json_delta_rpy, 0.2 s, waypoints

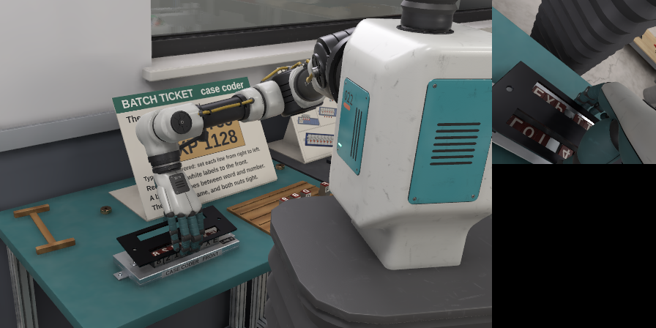R 262 -376 57, 11 -19 -97, -49 84 -22, 86, tips 16 -3 125, 21 97 125, 4 98 125, -13 98 122, -28 93 108. Base. Camera 343 640 637, -19 -90 -38, -98 18 5

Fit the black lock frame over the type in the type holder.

{"arm": {"position": {"x": 1.1, "y": -0.6, "z": -1.9}, "rotation": {"roll": -0.3, "pitch": 0.0, "yaw": 0.6}, "grip": 0.74, "thumb": {"thumb_x": -0.5, "thumb_y": 34.5, "thumb_z": 0.0}, "index": {"index_x": -0.3, "index_y": -21.4, "index_z": 1.6}, "middle": {"middle_x": 0.7, "middle_y": -10.8, "middle_z": -0.2}, "ring": {"ring_x": 0.2, "ring_y": -4.5, "ring_z": 0.6}, "little": {"little_x": 0.1, "little_y": 0.0, "little_z": 0.2}}, "base": {"forward": 0.0, "left": 0.1, "turn_left": 0.0}}
